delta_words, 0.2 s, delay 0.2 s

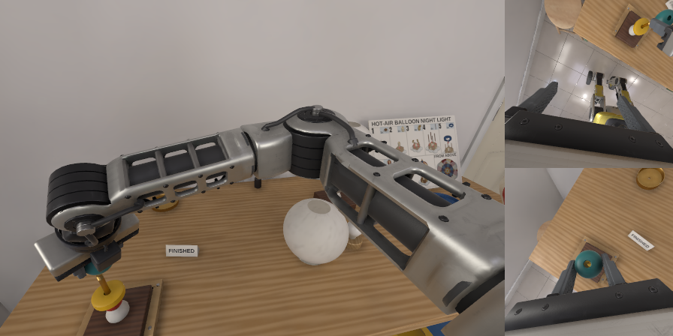R -270 325 262, -40 86 30, 60 0 80, 46. L -340 160 13, 0 100 0, 90 0 44, 110. Base. Camera 518, 0 48 88, 100 0 0

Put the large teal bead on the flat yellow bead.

R left 9 down 3 near 2 tipaway 0 close 10 L right 0 B500500500
